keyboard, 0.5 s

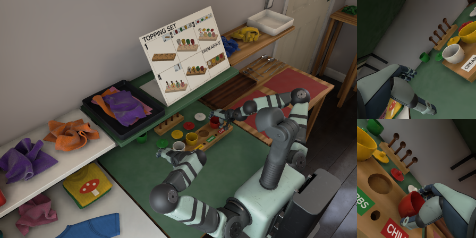R 188 1111 1150, -18 97 18, -65 -26 72, 61, tips 12 3 104, 18 77 105, 3 77 105, -11 71 103. L -57 1041 830, -17 97 18, 65 25 -72, 81, tips 12 8 104, 18 -86 105, 3 -87 105, -10 -87 103. Base. Camera 1165, -1 69 73, 100 1 0

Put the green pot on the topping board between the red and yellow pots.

R> d1 r11 z12 thumb 0 -7 0 index 0 6 0 middle 0 6 0 ring 0 10 0 L> a10 f5 w16 i1 e1 j1 thumb 0 -1 -1 index 0 1 0 middle 0 2 0
